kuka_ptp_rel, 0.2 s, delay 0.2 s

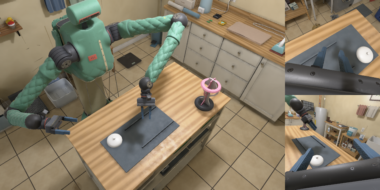R joints -18 53 40 130 109 -47 125, 582 -479 1169, 74 67 -9, 64 -66 40, 110. L joints 115 26 -118 112 -114 37 56, 780 -92 1077, 50 -46 -74, -72 -69 -6, 34. Torso joints 675. Base. Camera 1281 -617 2124, -47 46 -75, 69 72 1

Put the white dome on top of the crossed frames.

R: PTP_REL {A1 -0.08, A2 -0.17, A3 -0.11, A4 0.02, A5 -0.06, A6 0.02, A7 -0.21}
L: PTP_REL {A1 -2.68, A2 -3.79, A3 1.52, A4 0.15, A5 -4.47, A6 3.80, A7 6.45}
SET_torso({t1 2.4})
